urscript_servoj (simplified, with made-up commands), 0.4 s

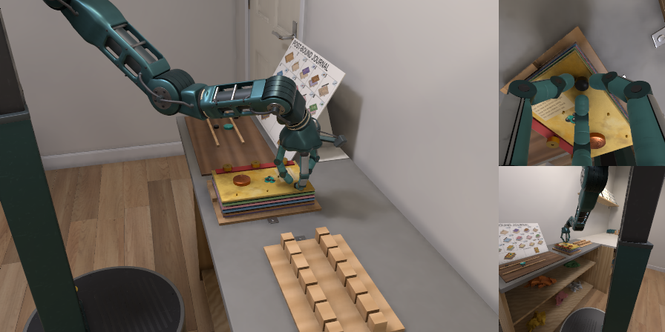R joints 53 44 61 35 -85 120, 465 -406 79, 0 0 -100, -99 -17 0, 22, tips 0 -19 152, 16 9 152, -17 10 152. Torso joints 665. Base. Camera -73 -1148 630, 42 76 -49, 88 -48 0
servoj([0.9254, 0.7654, 1.0595, 0.6125, -1.4784, 2.1016])
rq_move(217)
set_thumb([0.000, -0.019, 0.152])
set_index([0.016, 0.009, 0.152])
set_middle([-0.017, 0.010, 0.152])
set_torso([0.665])
set_base([0.000, 0.000, 0.0000])

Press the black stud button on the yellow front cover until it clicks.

servoj([0.9247, 0.7671, 1.0820, 0.6095, -1.4957, 2.1139])
rq_move(240)
set_thumb([0.000, -0.013, 0.152])
set_index([0.009, 0.005, 0.153])
set_middle([-0.011, 0.006, 0.152])
set_base([0.000, 0.000, 0.0002])
